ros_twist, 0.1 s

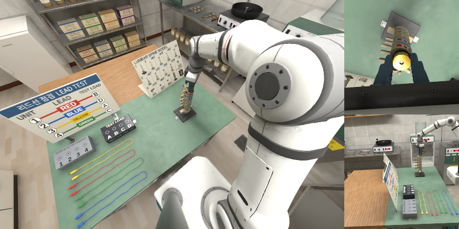R 323 490 283, 0 -1 -100, -88 -47 0, 28. Base. Head 52 60. Camera -35 203 754, 31 40 -86, 79 -61 0

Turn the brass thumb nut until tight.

twist: {linear: {x: -0.002, y: -0.003, z: -0.002}, angular: {x: 0.01, y: 0.01, z: -1.99}}
gripper: {position: 0.000}
cmd_vel: {linear: {x: 0.000, y: 0.000}, angular: {z: 0.00}}
head: {pan: 0.00, tilt: 0.00}
